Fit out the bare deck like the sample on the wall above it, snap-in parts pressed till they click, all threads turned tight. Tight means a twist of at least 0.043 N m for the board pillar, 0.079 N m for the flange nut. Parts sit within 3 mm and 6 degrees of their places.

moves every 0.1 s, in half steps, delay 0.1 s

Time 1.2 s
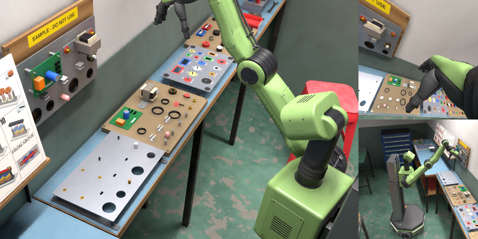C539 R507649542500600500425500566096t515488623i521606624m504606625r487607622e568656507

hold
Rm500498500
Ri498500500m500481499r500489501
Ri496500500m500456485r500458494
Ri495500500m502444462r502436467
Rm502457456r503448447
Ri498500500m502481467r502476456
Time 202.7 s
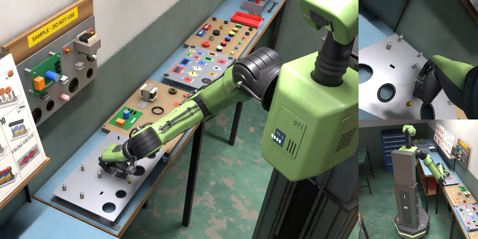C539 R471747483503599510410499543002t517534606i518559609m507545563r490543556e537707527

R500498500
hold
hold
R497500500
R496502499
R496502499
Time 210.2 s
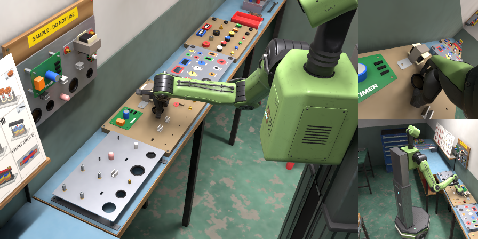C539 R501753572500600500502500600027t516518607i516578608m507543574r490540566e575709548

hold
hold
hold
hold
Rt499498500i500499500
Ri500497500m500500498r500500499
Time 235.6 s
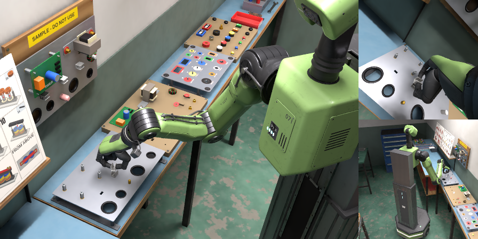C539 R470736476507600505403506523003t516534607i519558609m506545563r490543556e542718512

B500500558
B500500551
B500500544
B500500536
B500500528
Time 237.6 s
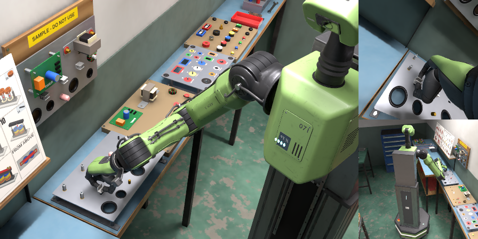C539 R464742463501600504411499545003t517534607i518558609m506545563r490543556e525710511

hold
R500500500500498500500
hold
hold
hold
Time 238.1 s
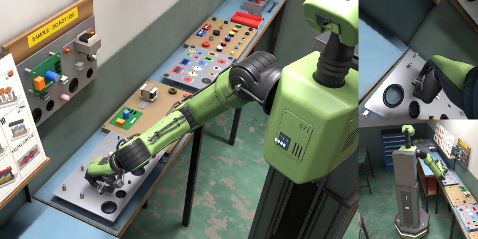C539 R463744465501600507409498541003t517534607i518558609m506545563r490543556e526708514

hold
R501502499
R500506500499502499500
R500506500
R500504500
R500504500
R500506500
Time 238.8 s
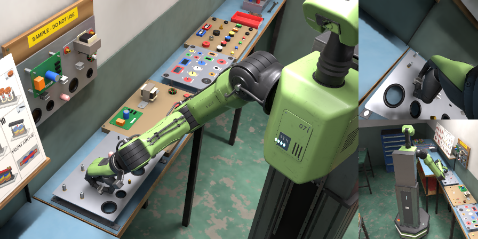C539 R463745465502600507409499542003t517534607i518558609m506545563r490543556e526709513

hold
R501504499
hold
hold
hold
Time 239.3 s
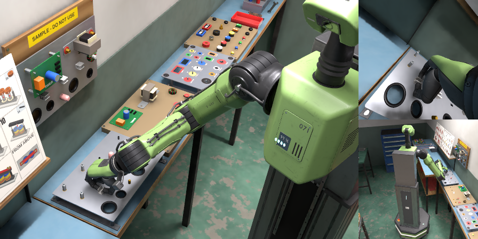C539 R463746465502600506409499542003t517534607i518558609m506545563r490543556e526709513

R500506500499504499500t504523485i506476480
R500514500497506497500t504525484i507475478
R500514500499504499500
R499514501499502499500
R499516501
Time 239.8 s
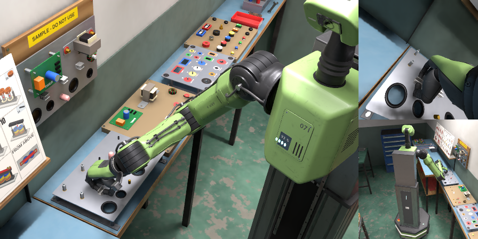C539 R463747465503600505410500544003t517534607i518558608m506545563r490543556e527709512

R499520501
R499522501t504525483i506475482
R499524501500500497500
R497524503
hold
hold
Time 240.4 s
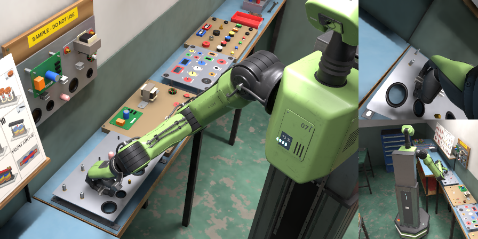C539 R464748465503600504410501544003t517535605i518560607m506545563r490543556e527710512

R497516503
R496510501501500499500
R497504500
R497498500
R499496501
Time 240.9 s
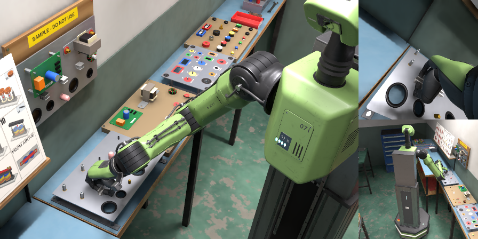C539 R464747465503600505410501545003t517535606i518559608m506545563r490543556e527710512

R499496501500500500500
hold
R500498500500500500500t504526481i506475480
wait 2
R496500499t502514491i503486491
R493502496t499500500i500499500
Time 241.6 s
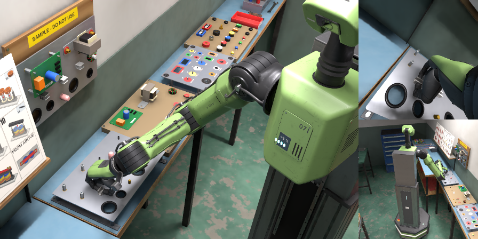C539 R463747465503600505410500544003t517534607i518558609m506545563r490543556e526709513

Rt500499500i500502500
Rt500497500i500503500
R496504499t501496500i500505500
Rt500493500i499509499m500499503r500499502
Rt500491499i499508499m500499506r500499505
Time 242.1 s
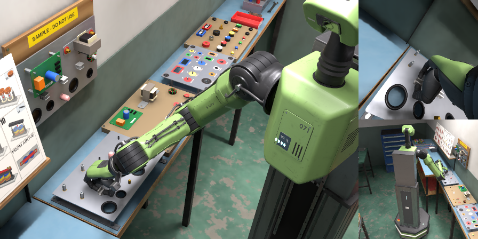C539 R463747465503600505410500545009t517530607i518562609m506545563r490543556e526710512

R500498497t500494499r500499505
R504482493501506499500t500500499m500500506r500499505
R508468486500508497500m500500505r500499505
R525474463499488493500m500499505r500499504
R545488438497460489500r500499503
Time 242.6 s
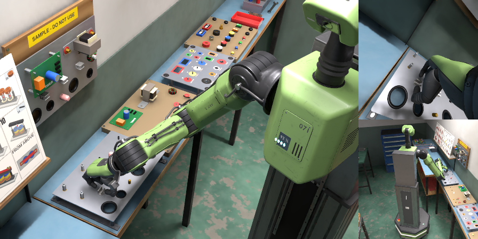C539 R464743462505600505411502546017t517525606i517569608m506544572r490541564e525710510

R558494425497446489500i500499500m500500502
R560494419496442490500r500499501
R562496418494442492500
R559496418491446494500
R549496433493458496500
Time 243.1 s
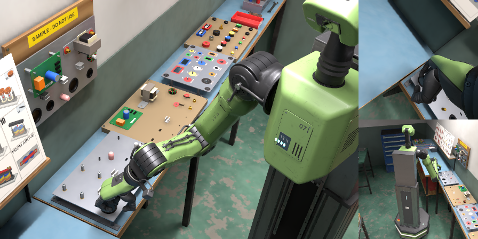C539 R480741441511599505401512497015t517525606i517568608m506544574r490540566e534719499

R537496452494470497500
R521498473496484499500
hold
hold
hold
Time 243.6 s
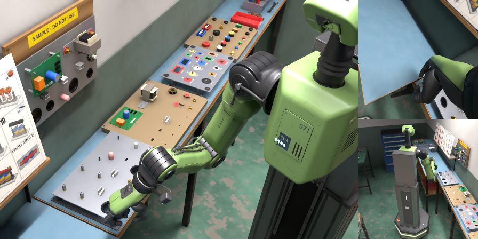C539 R486740433512599504403512478015t517525606i517568608m506544574r490540566e542723491

hold
hold
R500502500
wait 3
B500500499
B500500493
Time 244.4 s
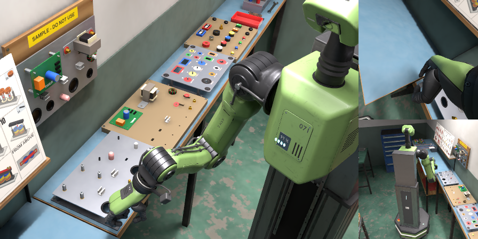C539 R486741433512599503403512478015t517525606i517568608m506544574r490540566e542723491

B500500485
R500500500 B500500476
B500500469
B500500462
B500500455
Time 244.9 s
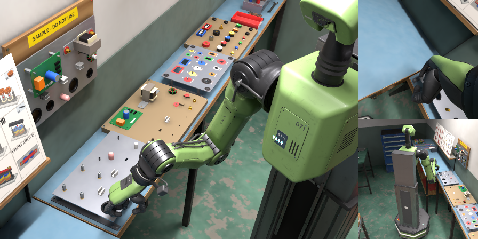C539 R485741442512599502402513486015t517525606i517568608m506544574r490540566e544723495

R501500501 B500500448
B500500442
B500500437
B500500433
B500500428
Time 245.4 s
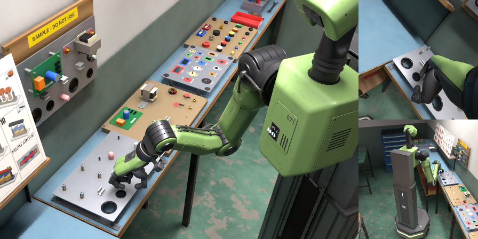C539 R485741467512599500401512507015t517525606i517568608m506544574r490540566e554723505

B500500425
B500500421
R500500503 B500500420
B500500418
B500500417
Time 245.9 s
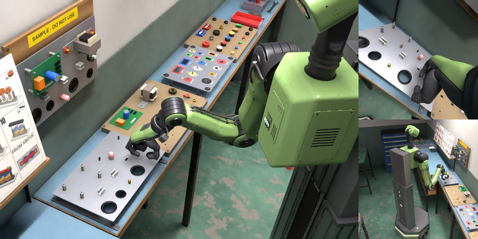C539 R494741501512599496408512536015t517525606i517568608m506544574r490540566e571723517

B500500418
B500500419
B500500420
B500500422
B500500426
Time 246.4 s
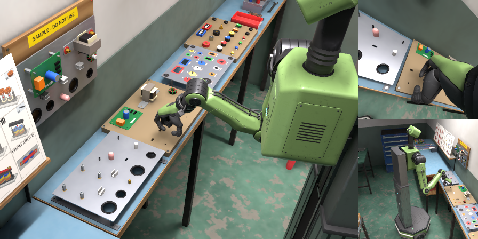C539 R513741531510599493423512563015t517525606i517568608m506544574r490540566e592723523

B500500431
B500500435
B500500440
R499498499 B500500445
B500500452
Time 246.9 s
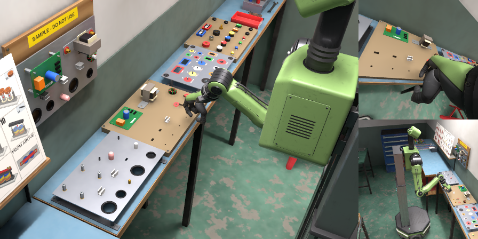C539 R536741551508599490441512580015t517525606i517568608m506544574r490540566e610723523

B500500459
B500500467
B500500474
B500500481
B500500489
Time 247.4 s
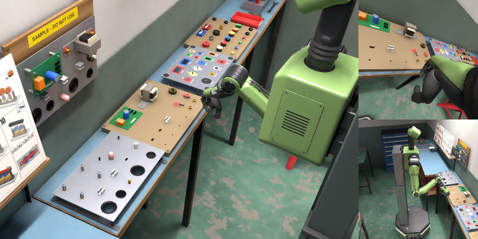C539 R549741559506599489452512587015t517525606i517568608m506544574r490540566e620723521

R497500500
hold
R500500500
hold
hold
R472500500503484500500
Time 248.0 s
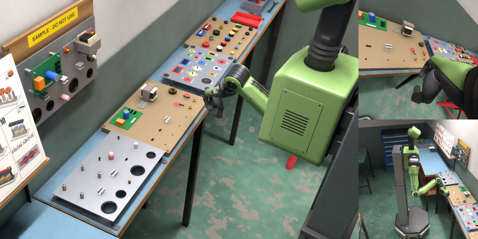C539 R550741559506599489453512588015t517525606i517568608m506544574r490540566e621723520

R438500498507464501500
R407498498513446501500
R388500496518436501500
R383502496521436501500
R387506495518442501500
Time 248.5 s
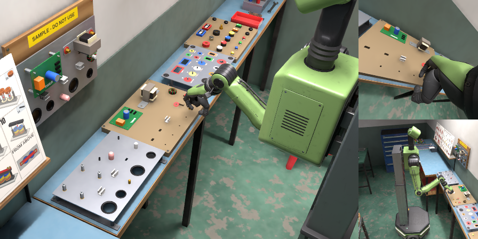C539 R532741560508600501424506565015t517525606i517568608m506544574r490540566e606725516

R407512495510464501500
R432516498501486504500
R465512499
hold
hold
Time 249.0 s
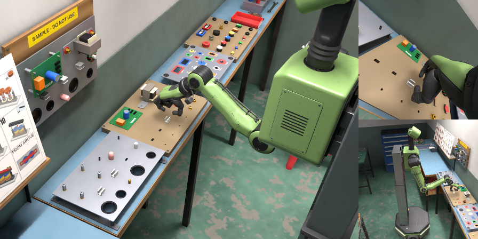C539 R510744560505599510409500541015t517525606i517568608m506544574r490540566e589723513

hold
hold
hold
R500500500500500500500
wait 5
R501498501
hold
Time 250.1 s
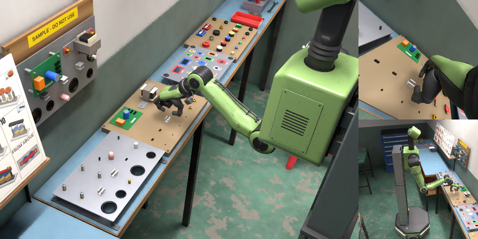C539 R510744560504599510409500542015t517525606i517568608m506544574r490540566e589723512

R500500500
hold
R499504499
R499520496
R497536492497500500500
R497538494
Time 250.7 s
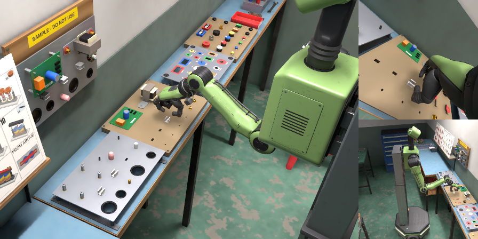C539 R510745559504599510409500541015t517525606i517568608m506544574r490540566e589723512

R499528499
R500516500
hold
hold
hold
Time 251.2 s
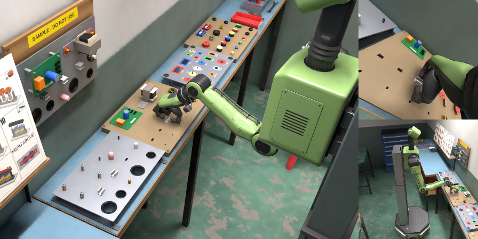C539 R510752559505599509409500542015t517525606i517568608m506544574r490540566e591724511

Rt501505500i501495500
hold
Ri501495500
Rt500502500i500495500
Rt500501500i500495500
Rt500502500i500495500
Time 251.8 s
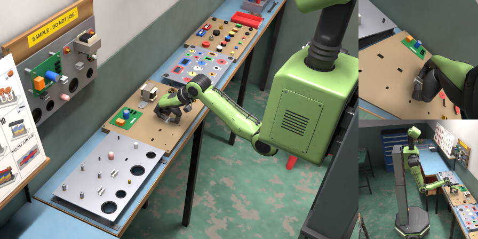C539 R510752559505599509409500542007t518531606i518561608m506544574r490540566e591724511

Rt500503500i501494500
Rt500504500i500497500
Rt501502498i501496497
Rt501509495i502490493m500500497r500501498
Rt502516490i504484488r500500497
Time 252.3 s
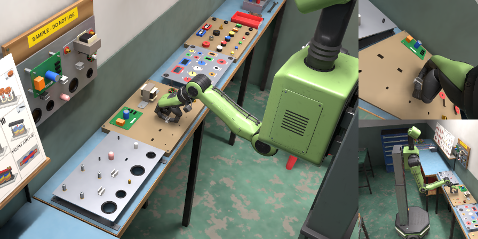C539 R510752559504599509409500542003t518532606i518558608m506544574r490540566e591724511

Rt502518490i504482488m500500497
Rt501519490i504481488m500500497r500500497
Rm500500497r500500497
Rt501518489i504481487m500500497
Rm500500497r500500497
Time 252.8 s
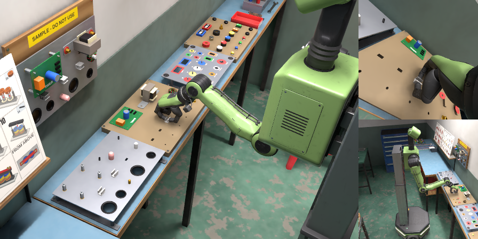C539 R510752559504599509409500542002t518533606i519558609m506544569r490540561e591724511

hold
R506488500500502500500m500500497r500501497
R513468504499508501500
R537450514496518501500i504480486m500500497r500501498
R564438527494532500500
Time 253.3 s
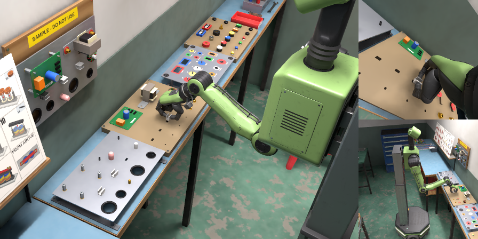C539 R512747559504600508411500546002t518534606i519558609m506544565r490541558e591724511

R571444528493536499500
R557458522494530500500m500501499r500501499
R535474515497520500500
hold
hold
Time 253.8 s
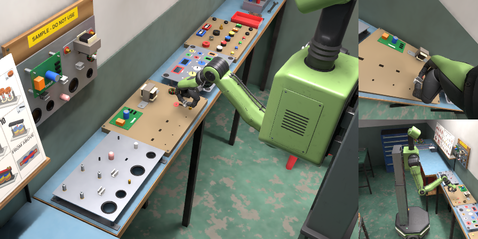C539 R526736565505600503425502566003t518534606i518558609m506545563r490542556e599723520

hold
B500500502
B500500508
R500498500 B500500518
B500500529
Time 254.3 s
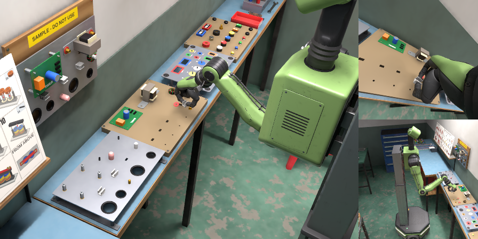C539 R524736564505600503424502565003t518534606i518558609m506545563r490543556e599723520

B500500538
R499500499 B500500546
B500500554
R499500499 B500500561
B500500566
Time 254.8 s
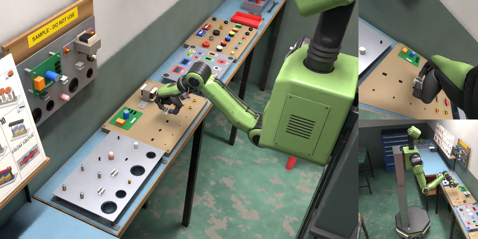C539 R507736549505600503414502551003t518534606i518558609m506545563r490543556e588723519

B500500571
B500500575
B500500579
R499500499 B500500580
B500500580
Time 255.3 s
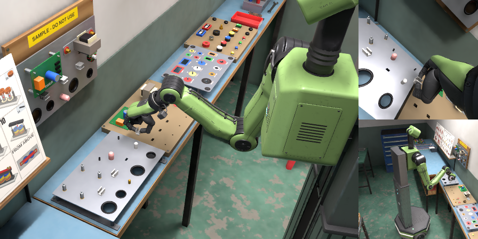C539 R484736519504600505403502525003t518534606i518558609m506545563r490543556e571723513

B500500579
B500500577
B500500574
B500500570
B500500564
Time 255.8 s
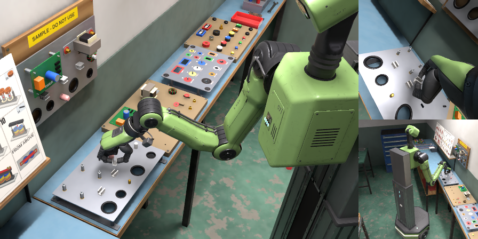C539 R470736482502600505400502496003t518534606i518558609m506545563r490543556e555723502

B500500558
R501500501 B500500550
B500500543
B500500534
B500500525
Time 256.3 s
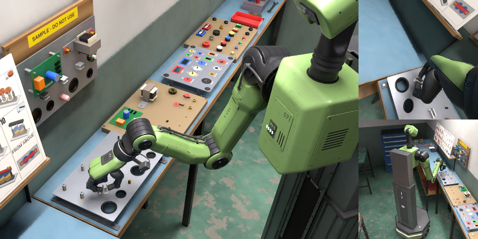C539 R467736455501600506403502476003t518534606i518558609m506545563r490543556e546723491

B500500515
R500500503
hold
hold
hold
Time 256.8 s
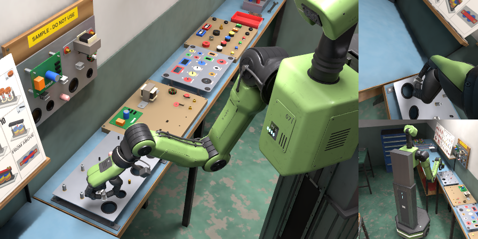C539 R467736451501600506404502472003t518534606i518558609m506545563r490543556e544723489

hold
R504500527499516499500
R512500559497532497500
R517500590494548497500
R522500612496562499500
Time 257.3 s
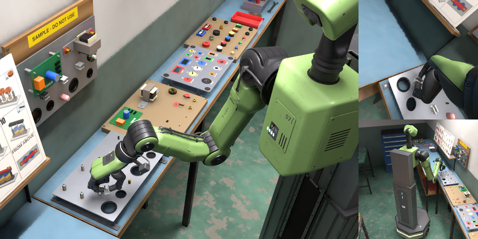C539 R469736459503600504401503489003t518534606i518558609m506545563r490543556e544723495

R525500626497570500500
R525502626500568503500t502517490i505480485r500501500
R525512623507554507500
R523522613513536507500
R517532582514510503500
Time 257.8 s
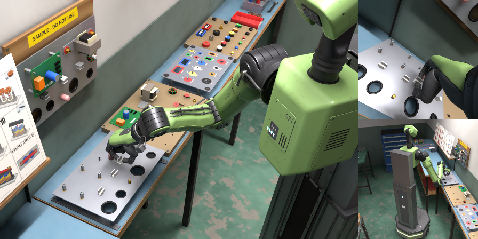C539 R476738492501600504410499544003t519534607i518558609m506545563r490543556e549714526

R510536549513490499500
R504524524508490497500
R501508507503496500500
R500500500
hold
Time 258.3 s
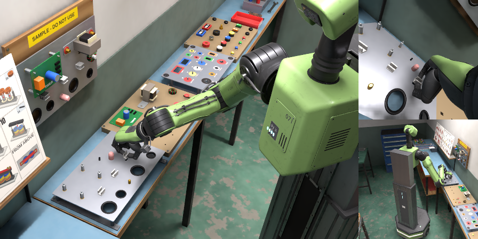C539 R478744502501599511409496541003t519534607i518558609m506545563r490543556e553706539

hold
hold
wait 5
R500502497503494500500
R500504500503488500500
R500506500503490500500
